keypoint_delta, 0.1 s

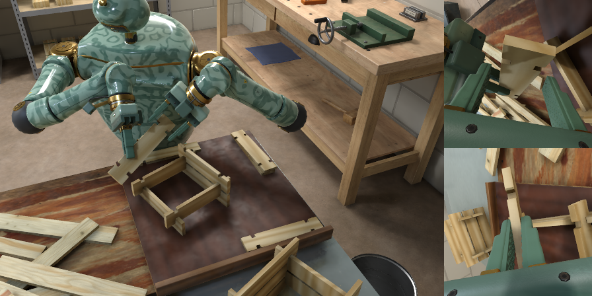R -238 666 831, 17 70 -70, -44 69 58, 9. L -156 628 899, -71 70 -8, 69 68 -27, 61. Base. Camera 856, 0 61 79, 100 0 0

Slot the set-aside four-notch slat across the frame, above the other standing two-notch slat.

R495498500500506507507493495 L516488500 B500500500
